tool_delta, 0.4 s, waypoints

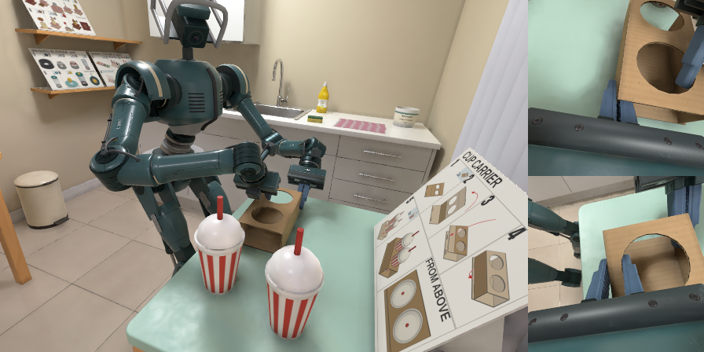R 24 358 695, 23 74 64, 95 -2 -31, 19. L 130 379 691, -25 58 -77, -95 1 32, 2. Base. Camera 416, 3 40 92, 100 -7 0

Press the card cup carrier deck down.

R501500499499500500514 L499498501502499500498 B500500500
